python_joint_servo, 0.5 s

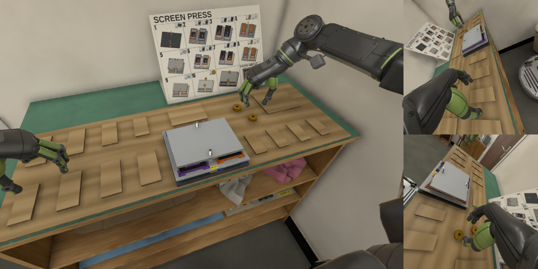R joints 102 59 -103 69 131 -75 -70, 523 -352 89, -1 1 -100, 28 96 0, 40, tips 15 19 124, 24 75 125, 6 75 125, -10 41 65, -21 39 59. L joints 93 69 -85 112 111 -65 -29, 420 221 106, 0 0 -100, -35 93 0, 70, tips 15 -5 125, 24 -89 125, 6 -90 125, -10 -40 66, -22 -39 59. Torso joints 295. Base. Head -19 46. Camera 98 -26 464, 66 -23 -72, -32 -95 0
right.servo_j([1.779, 1.038, -1.801, 1.203, 2.294, -1.308, -1.218])
right.gripper.move(0.040)
right.move_thumb(0.015, 0.019, 0.124)
right.move_index(0.024, 0.075, 0.125)
right.move_middle(0.006, 0.075, 0.125)
right.move_ring(-0.010, 0.041, 0.065)
right.move_little(-0.021, 0.039, 0.059)
left.servo_j([1.630, 1.207, -1.477, 1.955, 1.944, -1.126, -0.502])
left.gripper.move(0.070)
left.move_thumb(0.015, -0.005, 0.125)
left.move_index(0.024, -0.089, 0.125)
left.move_middle(0.006, -0.090, 0.125)
left.move_ring(-0.010, -0.040, 0.066)
left.move_little(-0.022, -0.039, 0.059)
torso.move(0.295)
base.move(0.000, 0.000, 0.000)
head.move(-0.330, 0.801)

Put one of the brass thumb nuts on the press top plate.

right.servo_j([1.682, 1.026, -1.786, 1.172, 2.290, -1.265, -1.305])
right.move_middle(0.006, 0.074, 0.125)
right.move_ring(-0.010, 0.041, 0.066)
left.servo_j([1.631, 1.206, -1.477, 1.955, 1.944, -1.126, -0.501])
left.move_thumb(0.015, -0.005, 0.124)
left.move_middle(0.007, -0.090, 0.125)
left.move_ring(-0.010, -0.040, 0.065)
left.move_little(-0.021, -0.039, 0.059)
